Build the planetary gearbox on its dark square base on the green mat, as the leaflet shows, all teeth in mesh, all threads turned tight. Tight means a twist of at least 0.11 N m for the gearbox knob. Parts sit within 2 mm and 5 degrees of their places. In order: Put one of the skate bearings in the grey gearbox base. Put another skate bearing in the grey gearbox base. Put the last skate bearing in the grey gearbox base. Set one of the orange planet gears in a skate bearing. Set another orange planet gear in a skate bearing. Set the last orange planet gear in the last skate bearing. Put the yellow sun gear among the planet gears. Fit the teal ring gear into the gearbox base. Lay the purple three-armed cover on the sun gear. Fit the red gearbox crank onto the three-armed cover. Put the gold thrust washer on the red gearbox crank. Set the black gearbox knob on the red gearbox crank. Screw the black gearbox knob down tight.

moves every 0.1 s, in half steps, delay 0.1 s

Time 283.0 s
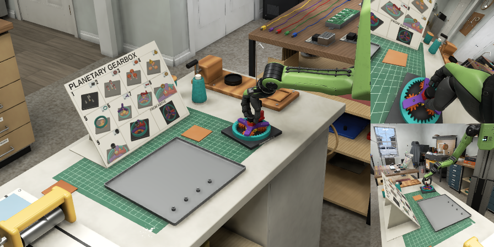C531 R543753664500600500458500591037t515522624i524572626m506575625r490540565e623697614

R497500498509470485500
R497500498509470485500
R497500498510470487500
R496500495512470488500
R496500495512470488500
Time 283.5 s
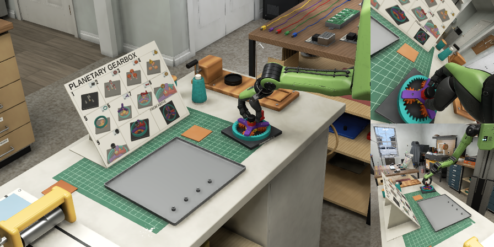C531 R542753664513599511434500575035t515522624i524572626m506572625r490540566e622698614

R498500496512470488500
R499500495513470489500
R500502496512470491500
R500502496514470492500
R498500496510478495500
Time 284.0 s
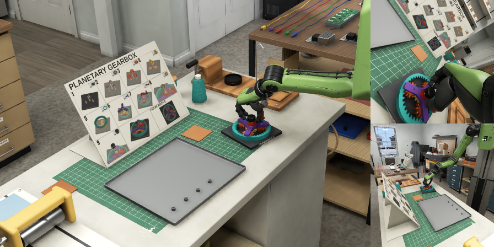C531 R542753663517595527415500553035t515522624i524572626m506572625r490540566e623698613

R499500497504490498500
hold
R500500500500500500500
hold
hold
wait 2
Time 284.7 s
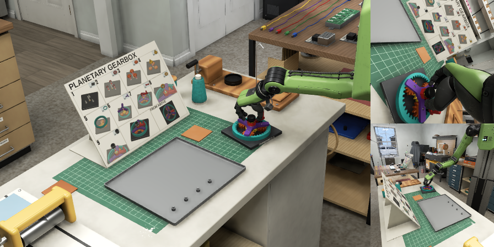C531 R542753663517593534410500544035t515522624i524572626m506572625r490540566e625698612

hold
Rt500504500i500494500m500496500
hold
Rt500504500i500494499m500496500
Rt500504500i500494499m500496500
Rt500504500i500494500m500496500
R500500500500502500500t500499500i499500500m500496500
